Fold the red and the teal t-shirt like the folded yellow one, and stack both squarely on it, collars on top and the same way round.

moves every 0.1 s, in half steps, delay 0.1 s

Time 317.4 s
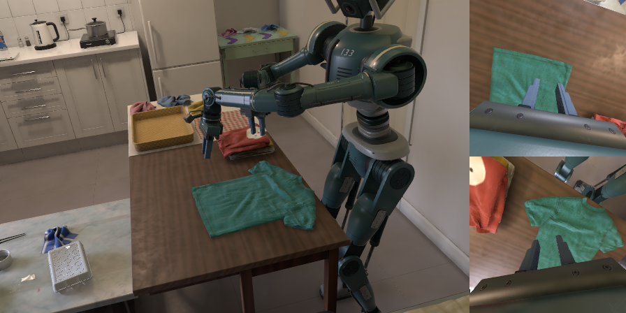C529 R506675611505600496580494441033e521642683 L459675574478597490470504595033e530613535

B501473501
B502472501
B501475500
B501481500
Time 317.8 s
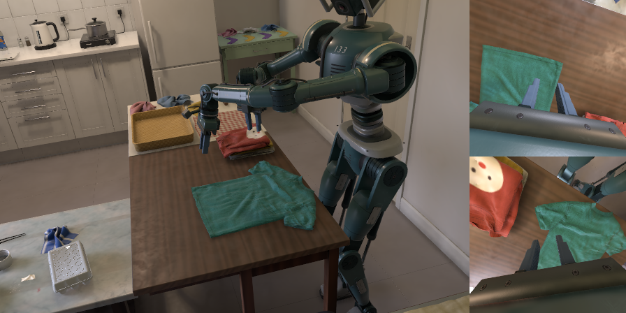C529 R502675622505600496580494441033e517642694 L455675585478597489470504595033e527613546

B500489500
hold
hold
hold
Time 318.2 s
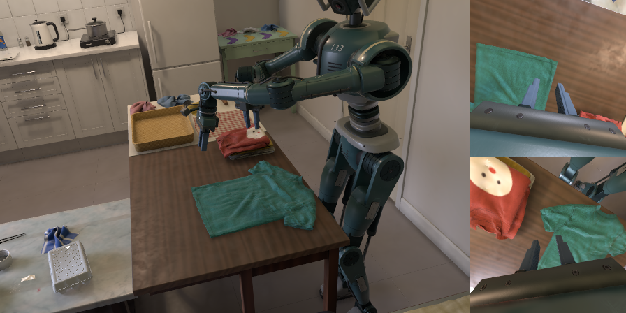C529 R502675625505600496580494441033e517642697 L455675588478597489470504595033e526613549

hold
hold
hold
hold
R500504500 L500504500
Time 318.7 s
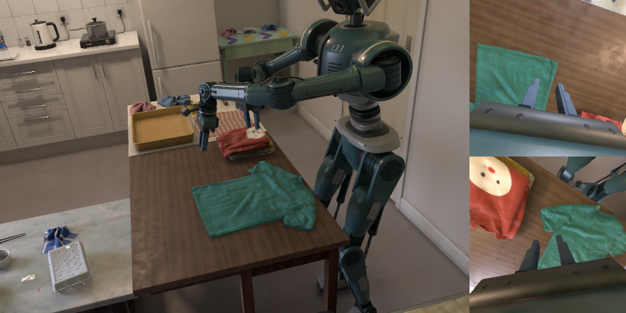C529 R502675625505600496580494441033e517642696 L455675588478597489470504595033e526613549

R500516500e500514500 L500516500e500514500
R500530500e500532500 L500530500e500530500
R500542500e500542500 L500542500e500544500
R500552500e502546501 L500550500e501548502
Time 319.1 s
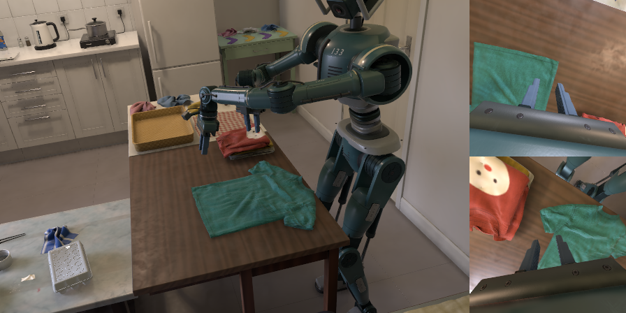C529 R502681625505600496580494441033e517647696 L455681588478597489470504595033e526619549

R500552500e502546501 L500552500e501548502
R501546502e500544500 L500546500e501544502
R500542500e500542500 L500544500e500542500
R500538500e500540500 L500538500e500540500
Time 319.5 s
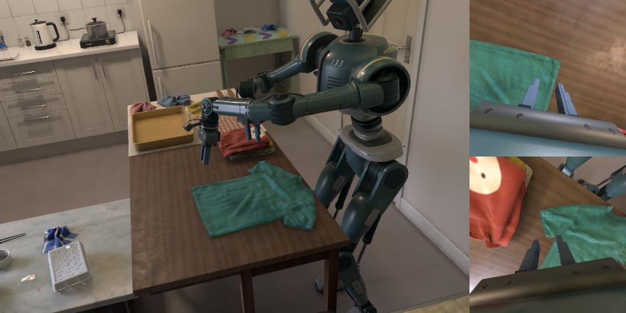C529 R502692625505600496580494441033e517657697 L455692588478597489470504595033e526629549

R500538500e500540500 L500536500e500538500
R500540500e500540500 L500538500e500538500
R500540500e500540500 L500540500e500540500
R500538500e500540500 L500540500e500540500
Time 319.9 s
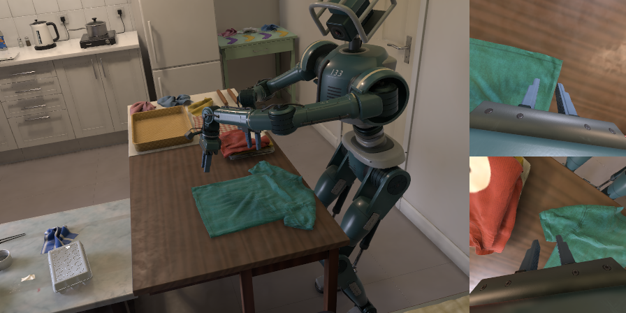C529 R502700625505600496580494441033e517665697 L455700588478597489470504595033e526637549

R500536500e498538501 L500538500e500538500
R500530500e496536499 L500530500e499534498
R500518500e496526499 L500516500e499522498
hold
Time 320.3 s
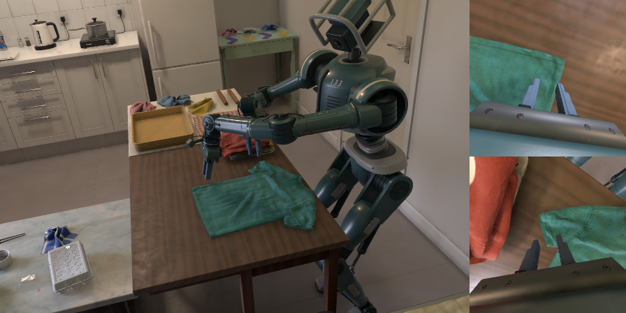C529 R502706625505600496580494441033e517673696 L455706588478597489470504595033e526644549

hold
hold
hold
R500502500500500500503 L498502501
